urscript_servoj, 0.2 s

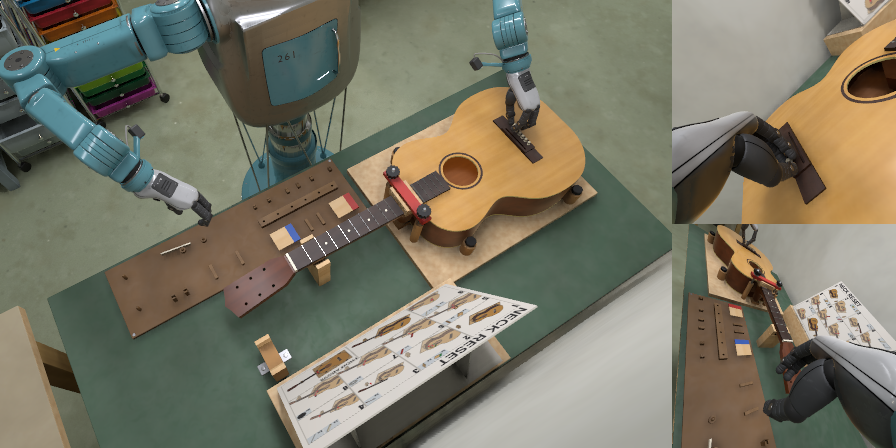R joints 118 104 -105 122 103 -63 -24, 366 -401 204, 0 0 -100, 77 64 0, 41, tips 15 19 125, 24 74 126, 6 74 125. L joints 66 79 -69 114 51 -52 47, 505 386 135, 9 2 -100, -100 0 -9, 3, tips 15 -38 124, 24 -56 125, 6 -56 125. Torso joints 317. Base. Camera 919 -389 1089, -38 24 -89, 52 85 0
servoj([2.0528, 1.8068, -1.8294, 2.1237, 1.7946, -1.0950, -0.4182]) # right
rq_move(147) # right
set_thumb([0.015, 0.019, 0.125]) # right
set_index([0.024, 0.074, 0.126]) # right
set_middle([0.006, 0.074, 0.125]) # right
servoj([1.1509, 1.3809, -1.2012, 1.9972, 0.8878, -0.9004, 0.8123]) # left
rq_move(247) # left
set_thumb([0.015, -0.038, 0.124]) # left
set_index([0.024, -0.056, 0.125]) # left
set_middle([0.006, -0.056, 0.125]) # left
set_torso([0.317])
set_base([0.000, 0.000, 0.0000])

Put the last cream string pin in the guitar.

rq_move(238) # left
set_thumb([0.015, -0.036, 0.125]) # left
set_index([0.024, -0.058, 0.125]) # left
set_middle([0.006, -0.058, 0.125]) # left
set_base([0.000, 0.000, -0.0001])
